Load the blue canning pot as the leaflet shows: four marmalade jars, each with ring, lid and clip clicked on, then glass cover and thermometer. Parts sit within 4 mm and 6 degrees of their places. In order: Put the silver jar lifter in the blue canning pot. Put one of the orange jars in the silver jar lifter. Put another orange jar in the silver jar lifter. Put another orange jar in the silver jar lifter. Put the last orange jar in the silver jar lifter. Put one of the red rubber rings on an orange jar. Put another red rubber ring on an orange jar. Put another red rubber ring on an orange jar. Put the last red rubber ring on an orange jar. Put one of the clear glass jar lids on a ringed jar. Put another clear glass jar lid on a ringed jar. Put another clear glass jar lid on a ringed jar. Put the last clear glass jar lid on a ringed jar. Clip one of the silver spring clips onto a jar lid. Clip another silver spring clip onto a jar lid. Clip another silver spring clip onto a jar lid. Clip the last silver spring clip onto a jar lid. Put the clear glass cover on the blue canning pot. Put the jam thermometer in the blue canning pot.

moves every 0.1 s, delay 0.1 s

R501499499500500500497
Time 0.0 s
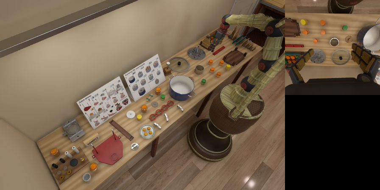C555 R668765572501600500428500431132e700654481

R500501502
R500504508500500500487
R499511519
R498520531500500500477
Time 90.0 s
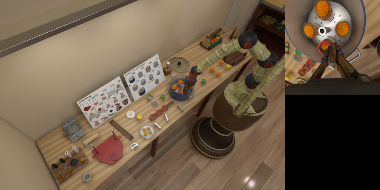C555 R600829496488599501599512490007e667674481

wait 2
R501500501
R501501502
R501503502
R502503501
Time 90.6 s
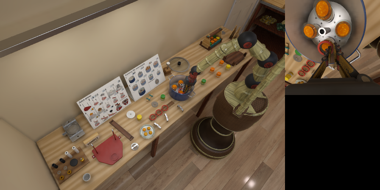C555 R600830496488599501599512490007e666675482

hold
R502499499
hold
hold
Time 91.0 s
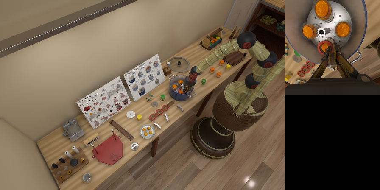C555 R600831496488599501599512490007e666675482

R501499500500499500510
R501498500500500500509
hold
hold
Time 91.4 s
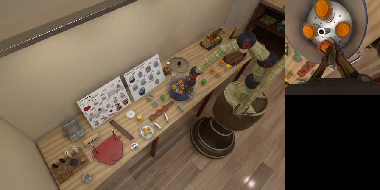C555 R600831496488599501599512490007e666675482

hold
hold
hold
hold
R501494500
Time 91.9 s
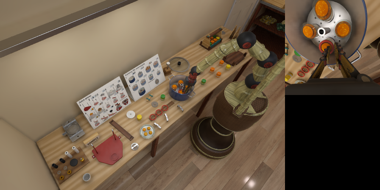C555 R600831496488599501599512490016e666675482

R501490500500500500514
R498490500500500499500
R495493500500500497530
R492496501500500496500
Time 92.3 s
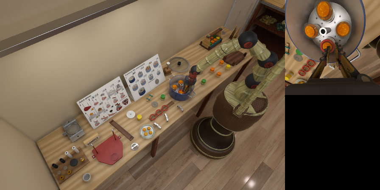C555 R599828496490600501599510490016e666674481

R491498501500500496540
R492498500499500496540
R493498500499500496540
R494498500500500496540
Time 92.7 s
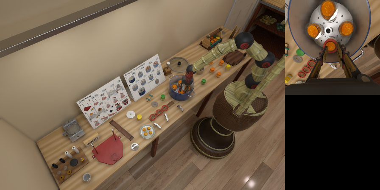C555 R595828496497600500599503490043e661676482

R495498500500500497500
R497498500
hold
hold
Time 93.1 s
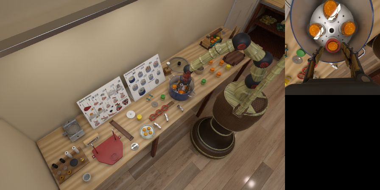C555 R593828497500600500600500490074e659677482

hold
R501503500
R501507500
R501509500
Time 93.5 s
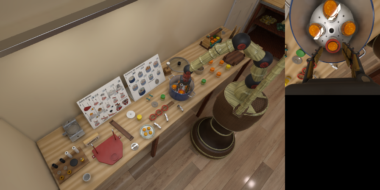C555 R593830497500600500600500490074e658678482

R501507500
R502504499
hold
R502498500
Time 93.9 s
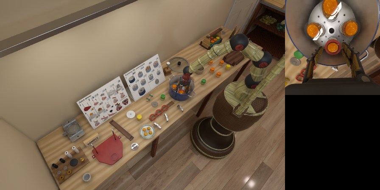C555 R593832496500600500600500490074e656680482

hold
R501498500500500500486
R502498500
hold
hold
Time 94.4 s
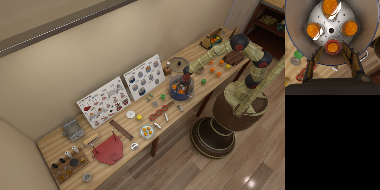C555 R593832497500600500600500490070e657680482

hold
hold
R502499500500500500497
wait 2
R502498501
hold
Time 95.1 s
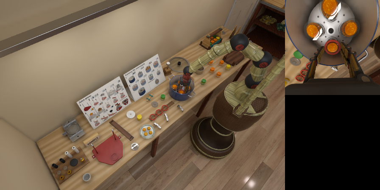C555 R593832497500600500600500490061e657680483

hold
R501499500500500500510
hold
hold
R501498500
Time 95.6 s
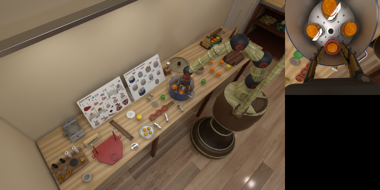C555 R593832497500600500600500490063e656680483

hold
hold
hold
hold
R501492500
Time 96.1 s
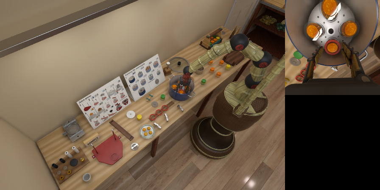C555 R593832497500600500600500490071e657680483

R501484500
R502471500
R501460499500500500497
R496449493500501500500
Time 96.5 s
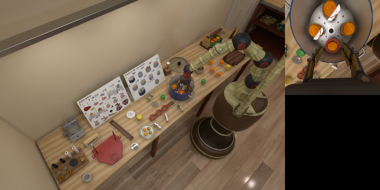C555 R593821497500600500600500490072e663674481

R490448484500504500484
R478461470502513502500
R469478459503522503472
R465493453503524504500
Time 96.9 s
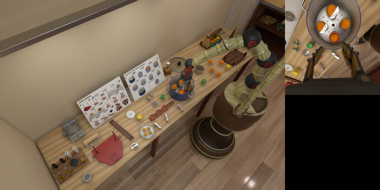C555 R586805488498600503597503477068e667669474

R464500452502523504465
R466507451502524505500
R468514453502525506469
R473527458501524507500
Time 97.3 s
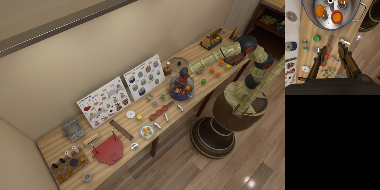C555 R568808464493599510579511440030e657675464

R477538466501522507500
R484549481500514505500
R489555494
R494553503
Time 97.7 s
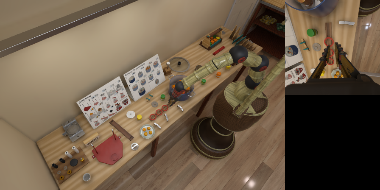C555 R561825455490599513564516425017e644688458

R496544505
R498530504
R500517503
R501506502
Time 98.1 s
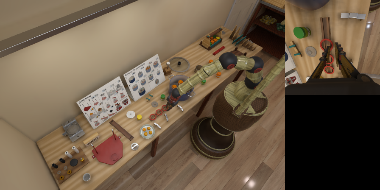C555 R558843456490599513564516425017e637697457

hold
R502499500500500500500
R501499500
hold
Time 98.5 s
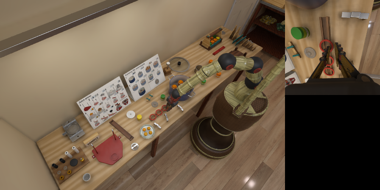C555 R558844456489599512564516425017e637698458

hold
hold
R501498500
R499500500
R498501500
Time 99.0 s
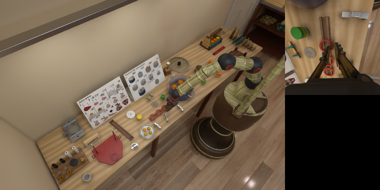C555 R558844456489599512564516425017e636698458

R499502500
R500502500
R501503501
R502503501
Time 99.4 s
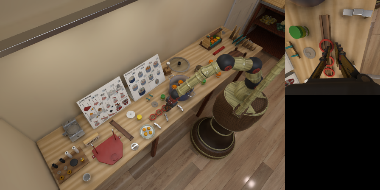C555 R557846457490599512564516425017e635700458

R502503501
R501503500
R501502500
R501502500
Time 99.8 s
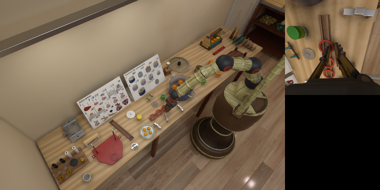C555 R557848457490599512564516425017e634701457

R501501500
R501501500
R501498500
hold
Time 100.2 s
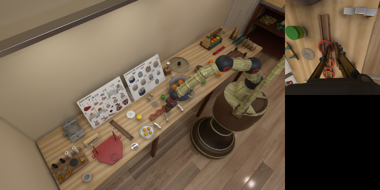C555 R557849457490599513564516425017e634701457

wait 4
R502499500500500500483
R502500500
hold
hold
hold
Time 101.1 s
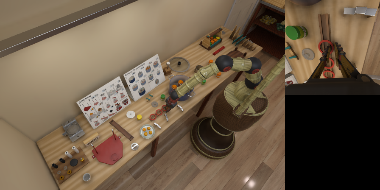C555 R557849457490599513564516425010e634702457

R501499500
hold
hold
hold
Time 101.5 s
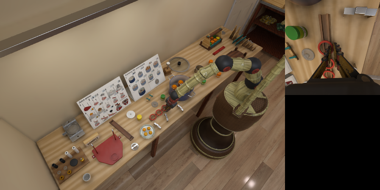C555 R557849457490599513564516425007e634702457

hold
R502493499
R503484498
R504468496
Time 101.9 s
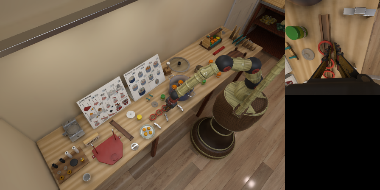C555 R557847456489599512564516425007e635700457

R507455495
R507443494
R509438497500501500500
R510439508499506499500
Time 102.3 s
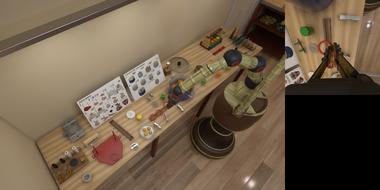C555 R560825454488599513563517425007e646686458

R512444522499513499500
R514455539498521498500
R516468552498526498500
R519480559498527498500
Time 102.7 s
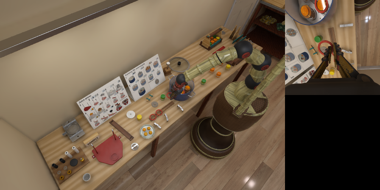C555 R566805473494599512536513408007e656676466

R521488561499527499500
R523496560500527499500
R523506558500527499500
R518524549500521499500
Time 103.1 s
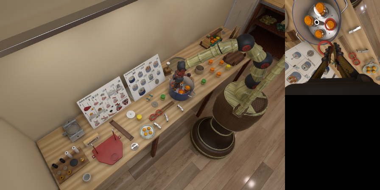C555 R574804495499599511502511401007e660674476

R513540538501513499500
R508547524
R504544512
R503532505501501501500
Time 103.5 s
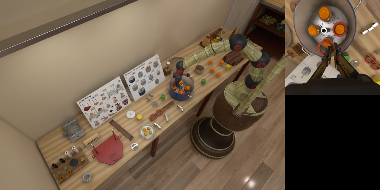C555 R577823506502599511491512401007e652682483

R503519502
R502508501500500501500
hold
hold
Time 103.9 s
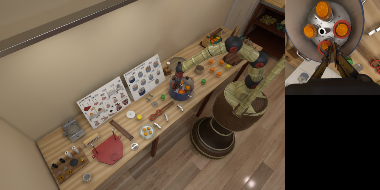C555 R578829507501599512491512401007e650684483

hold
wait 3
R501499501
R501500502
R501501502
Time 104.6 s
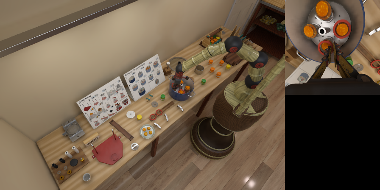C555 R578829507501599512491512401007e649685484

R502502500
R502503500
R502502500
hold
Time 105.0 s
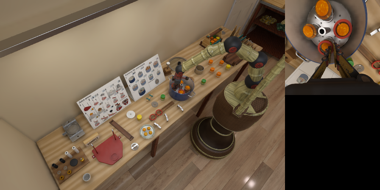C555 R578831507501599512491512401007e649686484

hold
hold
R501499500500500500510
R501499500500500500509
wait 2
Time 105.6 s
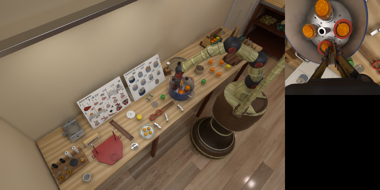C555 R578831507501599512491512401008e648686484

hold
hold
hold
hold
R501491499
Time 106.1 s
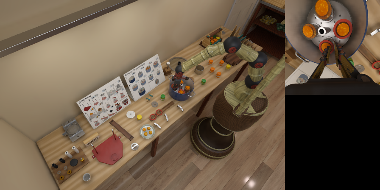C555 R578831507501599512491512401016e649686484

R501482497
R501466496
R501453493
R497444486
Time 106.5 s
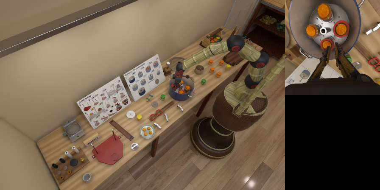C555 R577818506501599512491512401016e655679482

R491445477500499500500
R480460464500496500500
R472479451501493499500
R469495444501492499500
